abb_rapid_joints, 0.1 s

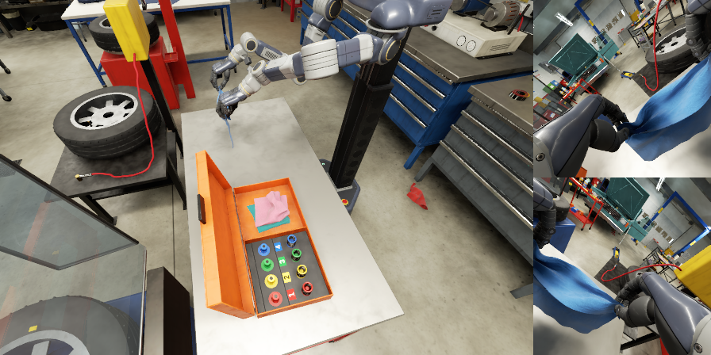R joints -16 30 12 93 -5 -71 -3, 612 -141 206, 24 2 -97, 97 7 24, 0, tips 17 43 123, 23 57 125, 7 55 125, -10 43 56, -22 42 51. L joints 21 95 -118 88 37 -50 96, 612 64 194, 23 -1 -97, -97 7 -24, 0, tips 16 -43 122, 23 -59 125, 6 -57 124, -10 -43 56, -22 -42 51. Torso joints 675. Base. Camera 660 937 817, -15 -62 -77, -97 25 -1
T_ROB_R: MoveAbsJ [-15.5,29.5,11.9,93.2,-4.7,-70.7,-2.5], vmax, fine, tool0;
T_ROB_R: g_MoveTo 0.0;
T_ROB_R: Set_thumb [16.9,43.2,123.0];
T_ROB_R: Set_index [23.3,56.6,125.2];
T_ROB_R: Set_middle [6.6,55.3,124.8];
T_ROB_R: Set_ring [-10.1,43.4,55.8];
T_ROB_R: Set_little [-21.8,41.6,51.1];
T_ROB_L: MoveAbsJ [21.3,95.5,-118.4,88.0,36.5,-50.0,95.8], vmax, fine, tool0;
T_ROB_L: g_MoveTo 0.1;
T_ROB_L: Set_thumb [16.0,-42.6,121.9];
T_ROB_L: Set_index [22.9,-58.5,125.3];
T_ROB_L: Set_middle [5.5,-56.9,123.6];
T_ROB_L: Set_ring [-10.1,-42.6,55.7];
T_ROB_L: Set_little [-21.9,-41.7,51.0];
Set_torso [674.7];
Set_base [0.0,0.0,0.0];

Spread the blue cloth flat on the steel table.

T_ROB_R: MoveAbsJ [-17.0,30.6,11.2,94.4,-6.8,-71.5,-0.2], vmax, fine, tool0;
T_ROB_R: Set_thumb [18.2,63.4,113.7];
T_ROB_R: Set_index [21.0,44.6,120.3];
T_ROB_R: Set_middle [5.7,44.6,119.4];
T_ROB_R: Set_ring [-10.2,43.1,55.6];
T_ROB_R: Set_little [-21.1,40.7,51.8];
T_ROB_L: MoveAbsJ [24.5,97.8,-117.3,91.3,35.4,-50.4,96.5], vmax, fine, tool0;
T_ROB_L: g_MoveTo 0.0;
T_ROB_L: Set_thumb [18.0,-60.4,113.8];
T_ROB_L: Set_index [21.5,-47.2,120.6];
T_ROB_L: Set_middle [5.2,-48.6,119.6];
T_ROB_L: Set_ring [-10.4,-42.7,55.5];
T_ROB_L: Set_little [-21.3,-41.0,51.2];
Set_torso [677.0];
